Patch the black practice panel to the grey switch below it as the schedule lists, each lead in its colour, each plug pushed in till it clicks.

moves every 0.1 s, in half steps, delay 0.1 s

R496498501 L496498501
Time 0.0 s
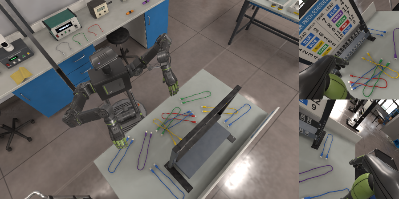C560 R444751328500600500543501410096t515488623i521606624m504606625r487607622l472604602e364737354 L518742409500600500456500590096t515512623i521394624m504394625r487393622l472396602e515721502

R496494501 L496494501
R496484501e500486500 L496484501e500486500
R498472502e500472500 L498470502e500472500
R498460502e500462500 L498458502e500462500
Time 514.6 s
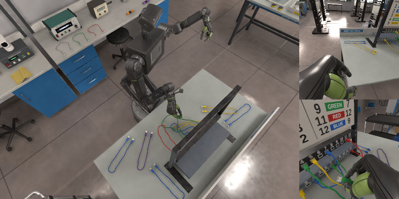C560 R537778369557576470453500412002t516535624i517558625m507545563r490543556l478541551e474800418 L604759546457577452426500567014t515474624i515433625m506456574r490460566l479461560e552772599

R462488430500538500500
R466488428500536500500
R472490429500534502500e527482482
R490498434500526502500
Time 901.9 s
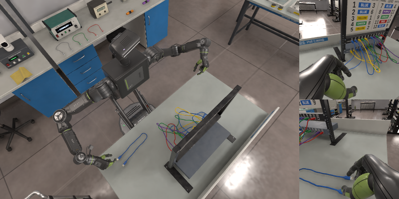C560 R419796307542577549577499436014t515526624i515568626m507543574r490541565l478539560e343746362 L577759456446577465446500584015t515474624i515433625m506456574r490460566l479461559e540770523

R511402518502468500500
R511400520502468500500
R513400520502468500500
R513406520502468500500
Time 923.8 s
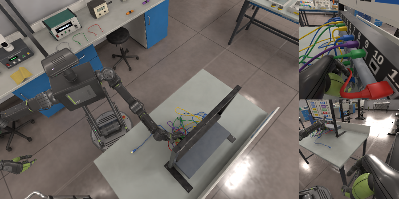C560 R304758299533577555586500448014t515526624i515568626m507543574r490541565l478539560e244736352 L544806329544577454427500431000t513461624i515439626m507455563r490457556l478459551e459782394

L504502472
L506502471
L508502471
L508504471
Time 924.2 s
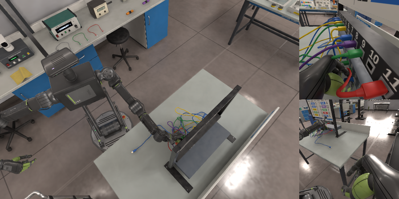C560 R304758299533577555586500448014t515526624i515568626m507543574r490541565l478539560e244736352 L544806327544577454428500431000t512460623i515438626m507455563r490457556l478459551e459780392

L504504474
hold
hold
hold
L504504484
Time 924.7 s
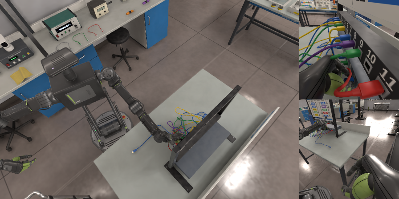C560 R304758299533577555586500448014t515526624i515568626m507543574r490541565l478539560e244736352 L544806327545577454428500431000t512459623i515438626m507455563r490457556l478459551e459779391

L501502494
L500502502
L499502506
L497502504
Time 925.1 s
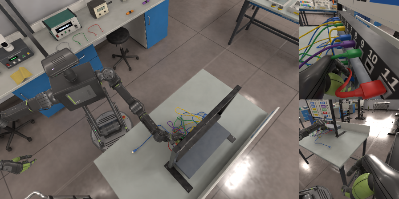C560 R304758298533577555585500448014t515526624i515568626m507543574r490541565l478539560e244736352 L544806327544576453427500432000t513460623i515438626m507455563r490457556l478459551e459782394

hold
hold
L500500500
L502502500t505470485m500500499
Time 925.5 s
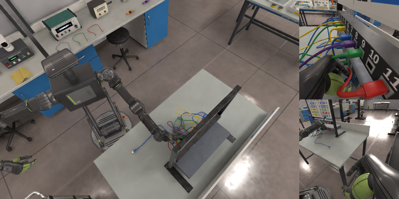C560 R304758298533577555586500448014t515526624i515568626m507543574r490541565l478539560e244737352 L544806328544576452427500432000t514460624i515438626m507455563r490457556l478459551e459782394

L502502500t504479490i505527488m500500502r500501502l500500501
Lt502495498i502512496m499502506r500501504l500501503
Lt501507500i500500499m499500507r500503507l500501505
Lt500509501i499498500m500501505r500502508l500501504
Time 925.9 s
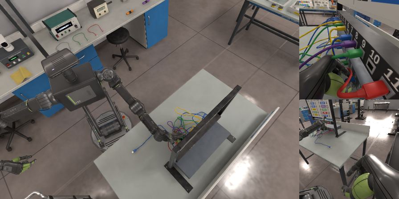C560 R304758298533577555586500448014t515526624i515568626m507543574r490541565l478539560e244737352 L544806328544576453427500432001t515463624i516439626m506456568r490459560l478460554e459782394

Lt500508501i499498500m500500502
Lt500507501m500500502r500500502l500500502
Lt501504500m500500502r500500501
Lm500500502
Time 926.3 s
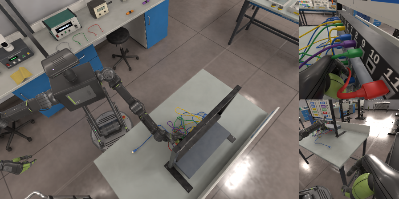C560 R304758298533577555586500448014t515526624i515568626m507543574r490541565l478539560e244737352 L544807328544576452426500432010t515472625i515437626m506456571r490460565l478460557e459782394

Lm500500502l501500501
Li500499499m500500502
Lt501499500m500500502
Lt500499500l500501501
L502498502t500494499i500506499
L499492504t501485496i502516496m500500497r500499498l500500499
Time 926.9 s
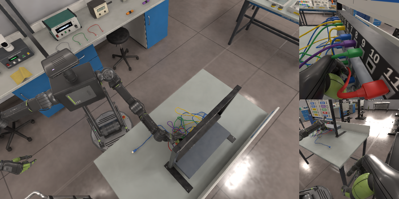C560 R304758298533577555586500448014t515526624i515568626m507543574r490541565l478539560e244737352 L544807328544576452426500432009t515470624i515437625m507456574r490460566l478461559e459782394

L495486507t501481493i503520493m500500498r500500498
L485474516t501490497i502513496
L476460527t500502500i501501499m500500501r500500501l501501501e498518524
L459452542t499511503i499492501m500500502r500500502l500500501e495528536
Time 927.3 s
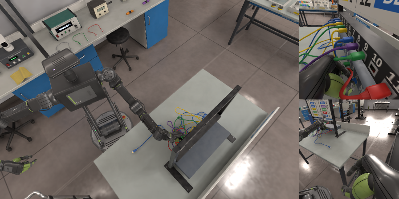C560 R305758298533577555586500448014t515526624i515568626m507543574r490541565l478539560e244737352 L542802331543577452426500432000t516459621i517446623m507456572r490460564l479460558e458785397

L449452555t499516504i498485503l500500502e488534541
L448458561t499510502i498487502l500500501e486534542
L453464560i499492501e486530540
L465474547e490520529
